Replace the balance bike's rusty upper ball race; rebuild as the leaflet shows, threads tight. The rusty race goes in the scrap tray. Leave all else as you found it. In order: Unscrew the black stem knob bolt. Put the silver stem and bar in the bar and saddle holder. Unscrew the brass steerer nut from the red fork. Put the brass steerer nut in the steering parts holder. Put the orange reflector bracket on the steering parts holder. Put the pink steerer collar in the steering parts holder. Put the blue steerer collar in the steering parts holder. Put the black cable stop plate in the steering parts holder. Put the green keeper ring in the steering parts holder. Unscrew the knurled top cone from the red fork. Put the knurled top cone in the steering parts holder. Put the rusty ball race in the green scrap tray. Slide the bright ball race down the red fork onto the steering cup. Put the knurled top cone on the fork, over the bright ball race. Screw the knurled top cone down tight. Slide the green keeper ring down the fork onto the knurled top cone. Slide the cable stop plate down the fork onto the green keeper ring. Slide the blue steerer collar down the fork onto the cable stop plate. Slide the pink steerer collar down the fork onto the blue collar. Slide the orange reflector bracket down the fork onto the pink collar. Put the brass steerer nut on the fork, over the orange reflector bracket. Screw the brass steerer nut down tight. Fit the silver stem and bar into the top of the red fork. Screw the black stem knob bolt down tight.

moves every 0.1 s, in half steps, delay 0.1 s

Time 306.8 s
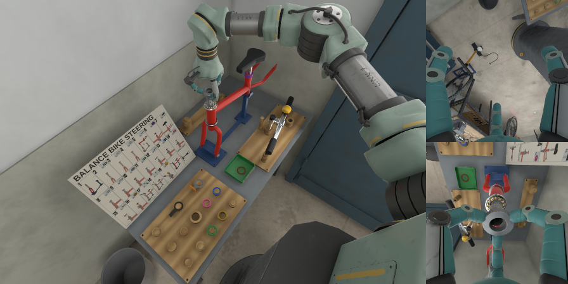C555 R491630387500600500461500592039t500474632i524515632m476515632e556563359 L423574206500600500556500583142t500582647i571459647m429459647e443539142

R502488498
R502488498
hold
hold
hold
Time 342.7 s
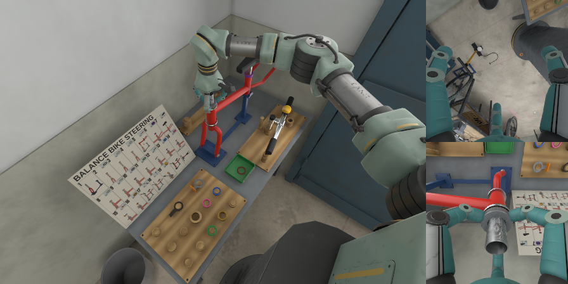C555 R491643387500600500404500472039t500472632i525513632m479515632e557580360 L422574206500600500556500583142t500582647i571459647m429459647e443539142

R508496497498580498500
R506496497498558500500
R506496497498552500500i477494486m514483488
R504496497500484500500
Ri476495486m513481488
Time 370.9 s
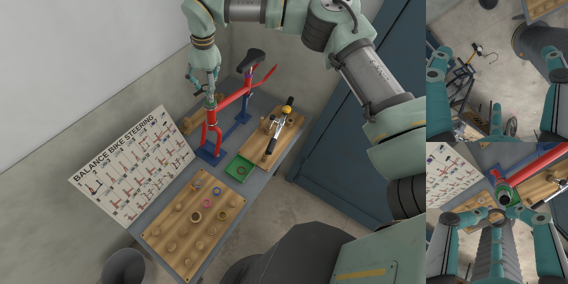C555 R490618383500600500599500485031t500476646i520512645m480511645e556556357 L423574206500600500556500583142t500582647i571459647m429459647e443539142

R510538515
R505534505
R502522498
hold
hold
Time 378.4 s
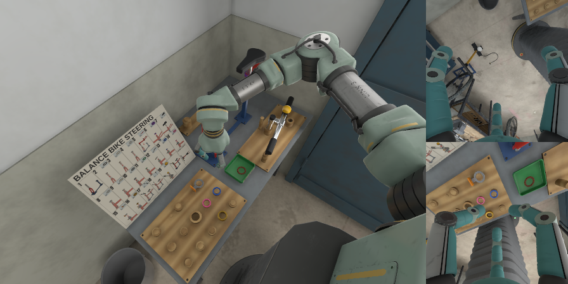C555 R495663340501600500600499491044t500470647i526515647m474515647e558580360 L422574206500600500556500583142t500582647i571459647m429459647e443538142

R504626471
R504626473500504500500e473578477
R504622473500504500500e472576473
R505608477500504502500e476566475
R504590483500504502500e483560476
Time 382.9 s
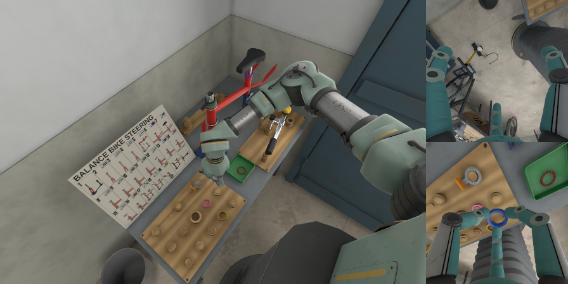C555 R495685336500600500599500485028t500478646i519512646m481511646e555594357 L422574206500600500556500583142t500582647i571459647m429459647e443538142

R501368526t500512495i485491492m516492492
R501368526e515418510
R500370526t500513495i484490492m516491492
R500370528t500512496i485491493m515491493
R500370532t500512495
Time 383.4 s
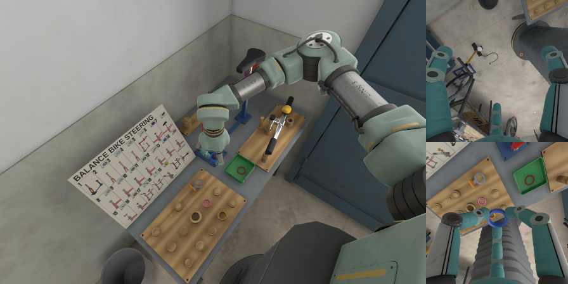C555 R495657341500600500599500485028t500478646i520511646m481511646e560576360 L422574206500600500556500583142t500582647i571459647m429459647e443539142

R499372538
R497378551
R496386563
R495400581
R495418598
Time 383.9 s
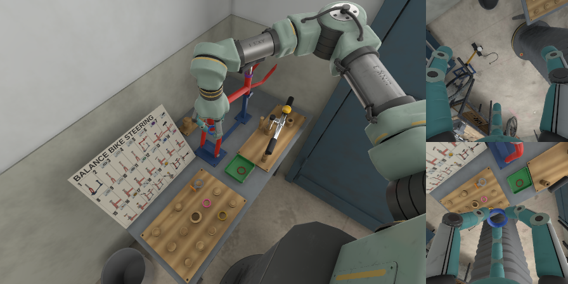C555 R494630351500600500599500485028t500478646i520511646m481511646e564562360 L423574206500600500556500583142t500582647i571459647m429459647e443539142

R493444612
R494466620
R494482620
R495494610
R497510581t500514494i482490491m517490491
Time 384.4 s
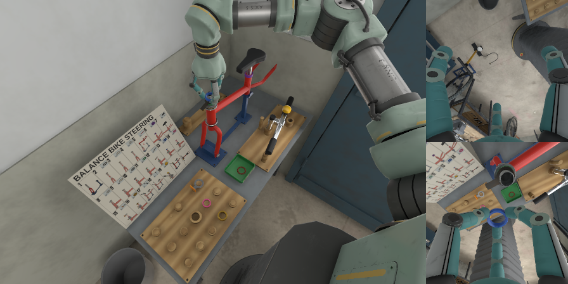C555 R492618375500600499599500485028t500478646i520511646m481511646e561556358 L422574206500600500556500583142t500582647i571459647m429459647e443539142

R499524551t500516493i480489490m519489490
R501532524t500514494i482490491m517490491
R503532508t500512495i484491493m515491493
R502522500
hold
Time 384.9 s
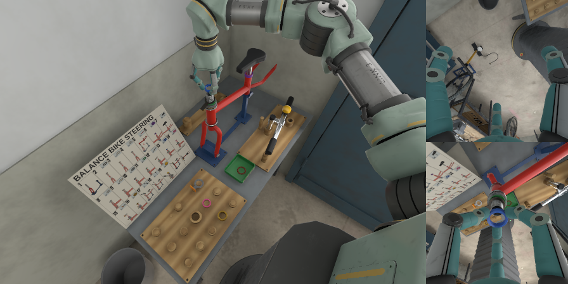C555 R491623386500600499599500485028t500479646i519512646m481511646e557559358 L423574206500600500556500583142t500582647i571459647m429459647e443539142

hold
hold
hold
R502502498
R502506498
R502510498
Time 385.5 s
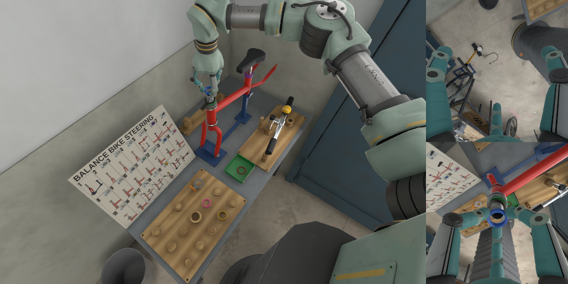C555 R491625386500600500599500485028t500479646i519512647m481511646e557560358 L423574206500600500556500583142t500582647i571459647m429459647e443539142

R502512498
R502512498
R504512497
R504510497
R504510497
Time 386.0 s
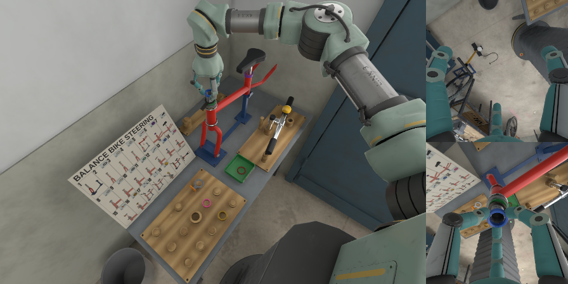C555 R491628386500600500599500485028t500479646i519512647m481511646e556562358 L422574206500600500556500583142t500582647i571459647m429459647e443539142

R502510498
R502512498
R502512498
R502512498
R502510498
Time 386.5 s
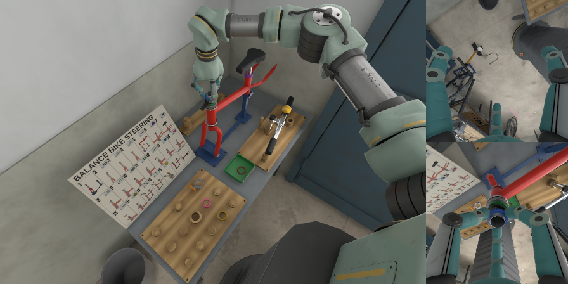C555 R491631386500600500599500485028t500479646i519512647m481511646e556564359 L423574206500600500556500583142t500582647i571459647m429459647e443539142

R504510497
R504510499
R504510499
R502510500m516492493
R502510498
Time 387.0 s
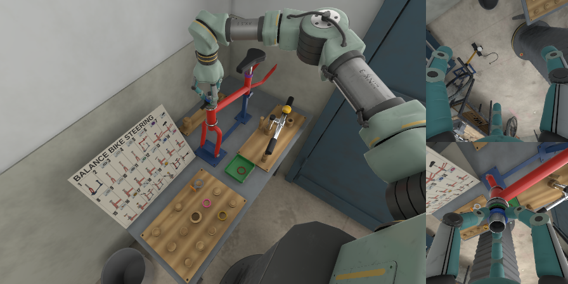C555 R491634386500600500599500485028t500479646i519512647m481511646e556565359 L423574206500600500556500583142t500582647i571459647m429459647e443539142

R502510498
R502498498t500513494i483490491m517491491
Rt500514493i481489490m519490490
hold
hold
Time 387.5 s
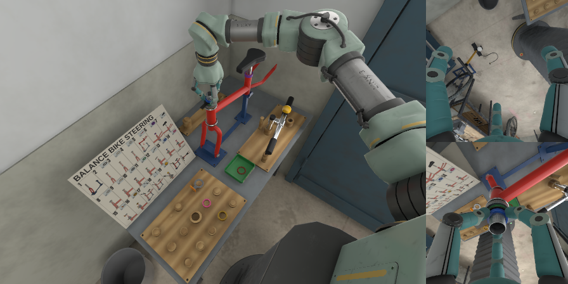C555 R491634386500600500599500485028t500479646i520512647m481512646e556566359 L423574205500600500556500583142t500582647i571459647m429459647e443539142

Rt500514494
R504498497
Rt500512495i483490491m517490492
Rt500506498i492495497m508496497
Rt500500499i500501500m499500500
Rt500499500i501501500m499501500
Rt500497500i502502500m498502500
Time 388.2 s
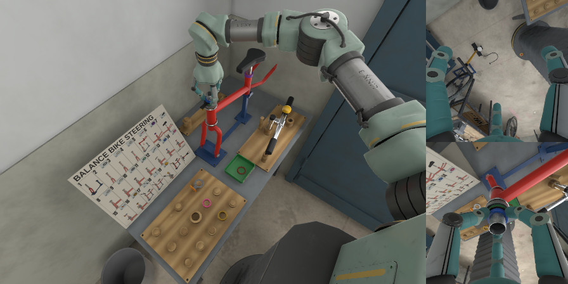C555 R491635386500600500599500485030t500478646i520512647m481512647e556566359 L423574206500600500556500583142t500582647i571459647m429459647e443539142

Rt500496500i503502500m497502500
Rt500493500i505503500m494503500
Ri504502500m495502500
hold
hold
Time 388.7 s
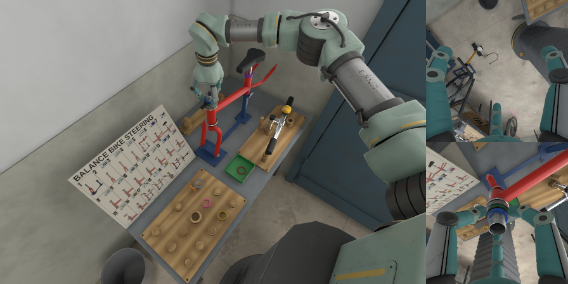C555 R491635386500600500599500485042t500471646i525515647m475515647e556566359 L423574206500600500556500583142t500582647i571459647m429459647e443539142

hold
R502488498
R502474498
R502454498
R504436497
R503426494
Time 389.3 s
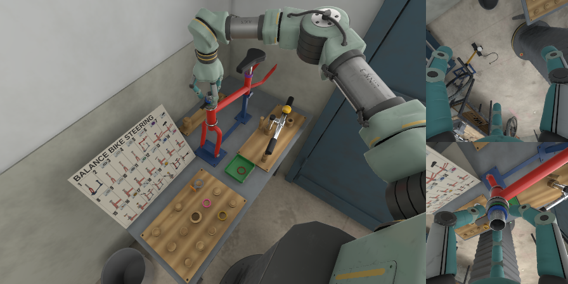C555 R491631386500600500599500485045t500470646i526516647m474516647e556564359 L423574206500600500556500583142t500582647i571459647m429459647e443539142

R502426486
R500444468
R496464444
R495490416
R494508392
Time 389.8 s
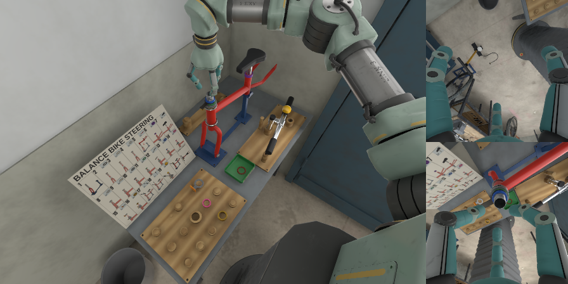C555 R491618382500600500599500485045t500470646i526516647m474516647e558557358 L423574206500600500556500583142t500582647i571459647m429459647e443539142

R492528380
R491542376
R492560382
R493574390
R493590402
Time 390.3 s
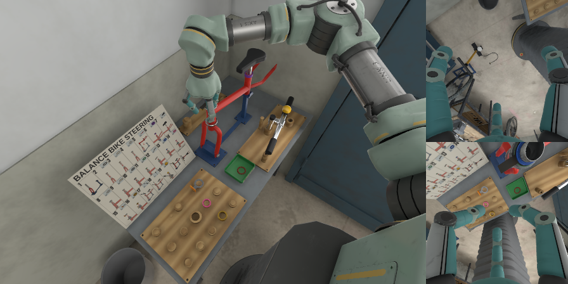C555 R489625358500600500599500485045t500470646i526516647m474516647e559559359 L423574206500600500556500583142t500582647i571459647m429459647e443539142

R494600412
R496608426
R497614436
R499620446
R499622450
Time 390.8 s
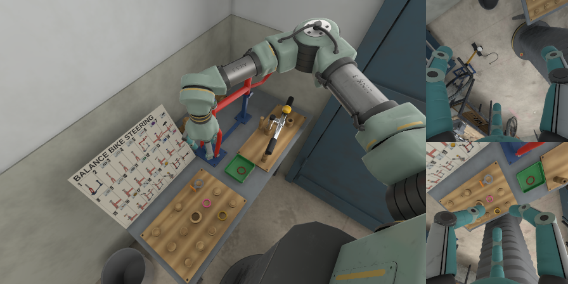C555 R487647339500600500599500485045t500470646i526516647m474516647e553572359 L422574206500600500556500583142t500582647i571459647m429459647e443539142

R500624452
R500624452
R500624454
R498624454
R498622454
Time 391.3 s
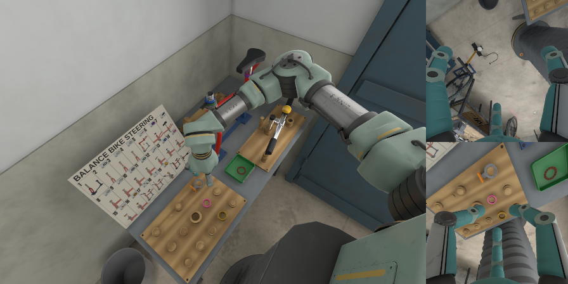C555 R486674329500600500599499485045t500470646i526516647m474516647e546589355 L422574206500600500556500583142t500582647i571459647m429459647e443539142

R498620454
R501606462
R500590470
R502568482
R503552490
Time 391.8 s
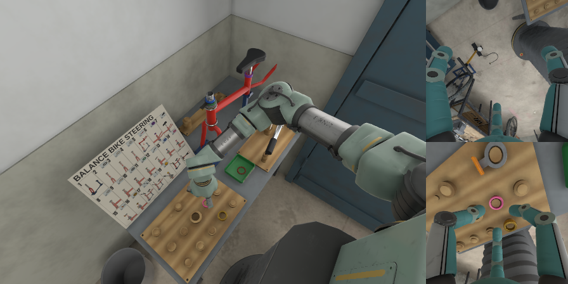C555 R485699320500600500599499485045t500470646i526516647m474516647e540606348 L422574205500600500556500583142t500582647i571459647m429459647e443539142

R504530497
R502514500
hold
hold
hold
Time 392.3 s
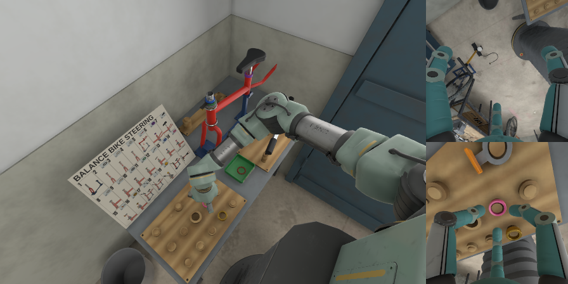C555 R485707319500600500599500485045t500470646i526516647m474516647e540611345 L422574205500600500556500583142t500582647i571459647m429459647e443539142

hold
hold
R502496502
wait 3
R502510502
R504522501
R504534501
R504536501
R502530502
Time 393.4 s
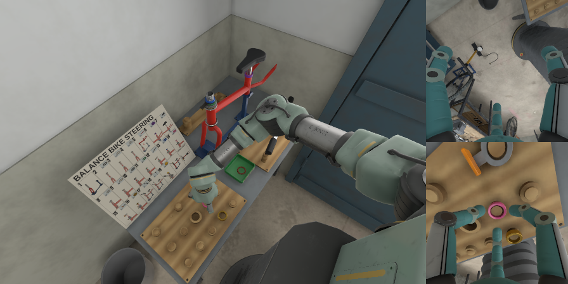C555 R485709319500600500599500485045t500470646i526516647m474516647e540613345 L422574205500600500556500583142t500582647i571459647m429459647e443539142

R502522502
hold
hold
hold
Rt500503501i496497500m504497500
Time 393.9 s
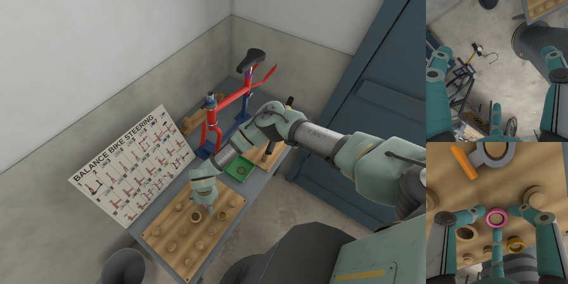C555 R485715319500600500599500485045t500470646i526516647m474516647e539616343 L422574205500600500556500583142t500582647i571459647m429459647e443539142

Rt500511501i490494500m510494500
R502498500t500511500
Rt500505499i494496498m506496498
Rt500507496i488493494m511493494
Rt500512493i482489489m517490490
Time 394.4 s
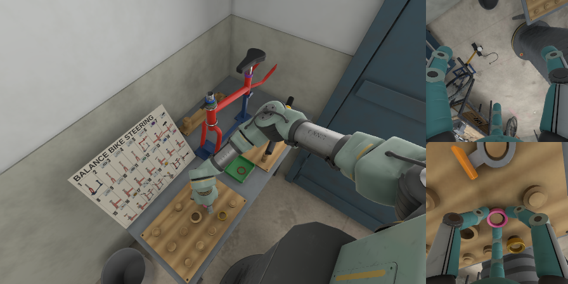C555 R485715319500600500599500485031t500477647i520512647m480512647e539616343 L422574205500600500556500583142t500582647i571459647m429459647e443539142

Rt500514493i482490490m517490491
hold
hold
R504488499t500515493i480489489m519489489
R504478499t500516493m520489489
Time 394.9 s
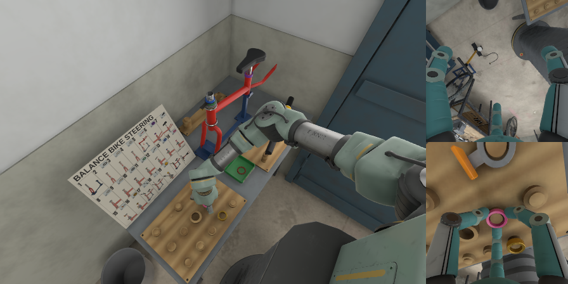C555 R485715319500600500599500485028t500477646i519511646m481511646e539616343 L422574205500600500556500583142t500582647i571459647m429459647e443539142

R502462500i479489489
R502450502e494466515
R503436504
R503422510i479488488
R505406520
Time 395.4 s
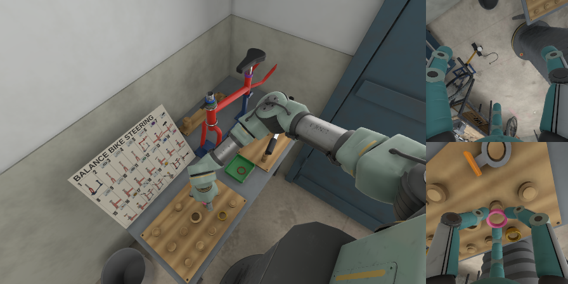C555 R485706320500600500599500485028t500478646i519511646m481511646e540611346 L422574205500600500556500583142t500582647i571459647m429459647e443539142

R504390532
R505378540
R506372544
R508370545
R508370545
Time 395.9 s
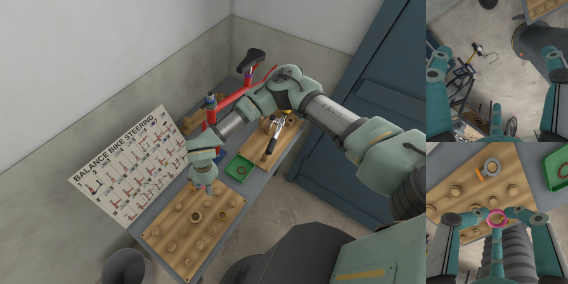C555 R486681327500600500599500485028t500478646i519511646m481511646e544595353 L422574206500600500556500583142t500582647i571459647m429459647e443539142

R506370546
R506370546
R506370548
R506372548
R507374552
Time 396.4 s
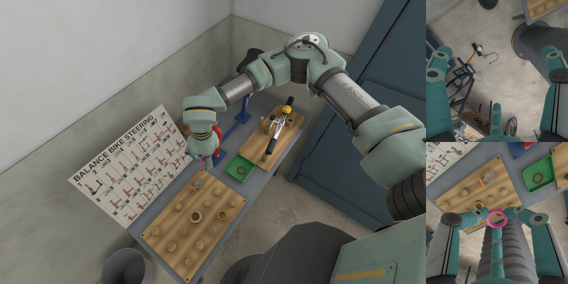C555 R487654337500600500599500485028t500478646i519511646m481511646e552578358 L422574206500600500556500583142t500582647i571459647m429459647e443539142

R507376555
R509380565
R510388575
R512402591
R512418603
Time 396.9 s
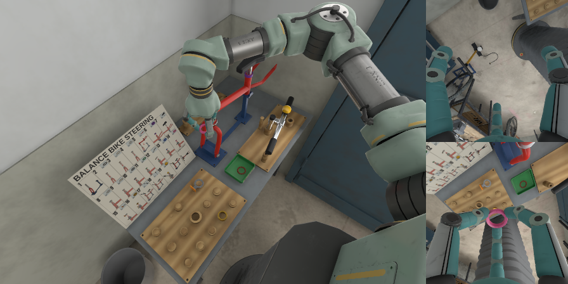C555 R488628351500600500599500485028t500478646i519511646m481511646e558563359 L422574206500600500556500583142t500582647i571459647m429459647e443539142

R514442617
R515462625i479489488m520488489
R515480625
R513492613
R509508585
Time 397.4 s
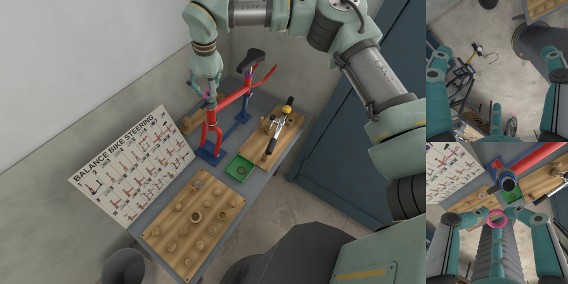C555 R491618377500600499599500485028t500477646i519511646m481511646e560557358 L423574206500600500556500583142t500582647i571459647m429459647e443539142

R507524554
R505534526
R503534510
R504522499
hold
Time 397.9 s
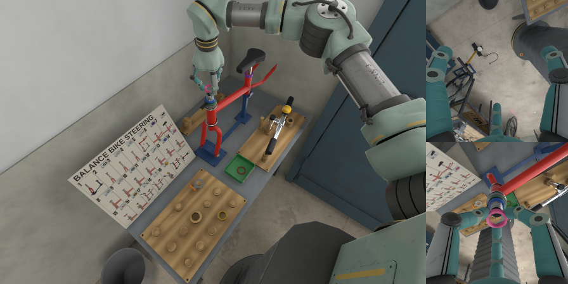C555 R492624387500600499599500485028t500477646i519511646m481511646e557560358 L423574206500600500556500583142t500582647i571459647m429459647e443539142

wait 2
R502498498
hold
R502500498
R502504498
R503510496
R503512496
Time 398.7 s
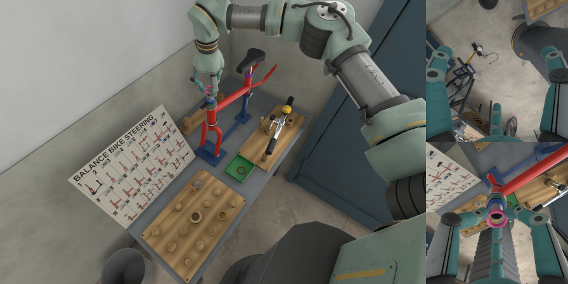C555 R492625387500600500599500485028t500477646i519511646m481511646e557561358 L423574206500600500556500583142t500582647i571459647m429459647e443539142

R504510497
R502510500
R502510500
R502510498
R502510498
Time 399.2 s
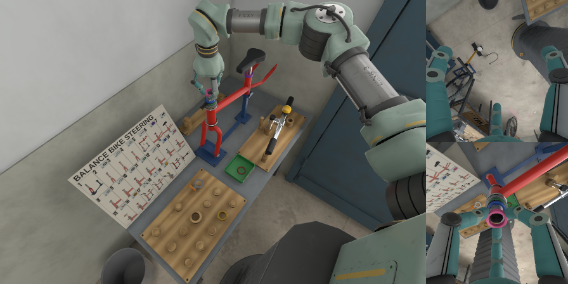C555 R492628386500600500599500485028t500477646i519511646m481511646e557563359 L423574206500600500556500583142t500582647i571459647m429459647e443539142

R504510497
R504510497
R504510497
R502510498
R502510500
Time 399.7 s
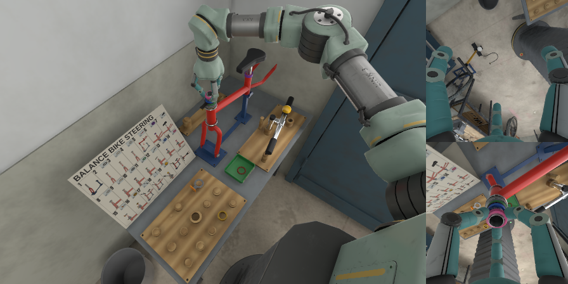C555 R492630386500600500599500485028t500477646i519511646m481511646e557564359 L423574206500600500556500583142t500582647i571459647m429459647e443539142

R502508498
R502508498
R504508497
R504506497
hold
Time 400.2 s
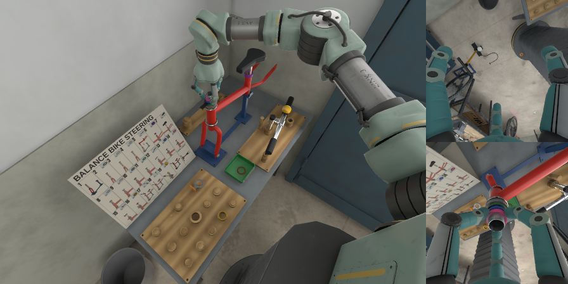C555 R492633386500600500599500485028t500477646i519511646m481511646e557565359 L423574206500600500556500583142t500582647i571459647m429459647e443539142

hold
Rt500509497i488493495m512493495
Rt500501500i499499500m501499500
Rt500499500i501501500m499501500
Rt500498500i502501500m498501500
Rt500497499i503502499m497502499
Rt500495500i505503500m495503500
Rt500494500i505503500
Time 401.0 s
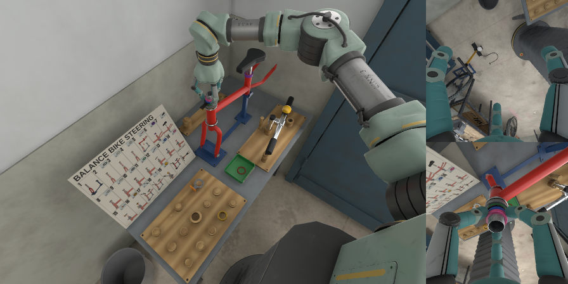C555 R492634386500600500599500485034t500475646i521512646m479512646e557566359 L422574206500600500556500583142t500582647i571459647m429459647e443539142

Rt500497501
hold
Rm499501500
R502492500
R502478500
